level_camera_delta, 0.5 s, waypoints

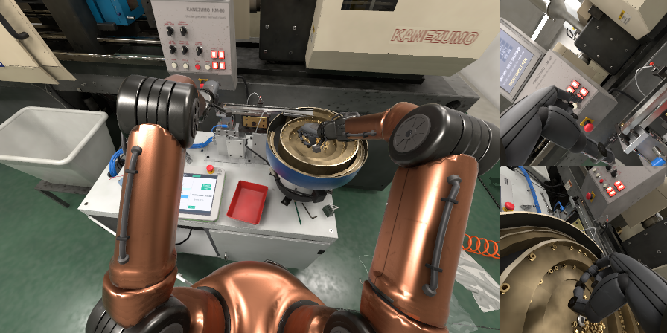R 207 567 555, -7 99 14, -51 -16 84, 4, tips 15 26 90, 16 49 91, 5 37 55, -9 35 49. L -122 452 681, 6 82 57, -9 57 -81, 61, tips 12 11 103, 13 -89 104, 5 -36 62, -8 -34 55. Camera 890, 0 79 61, 100 0 0

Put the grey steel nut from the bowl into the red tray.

R433447459528487521496t501504499i501496498m500500500r500500500 L500500500500500501499t500500500i499501501m500500499r500500500
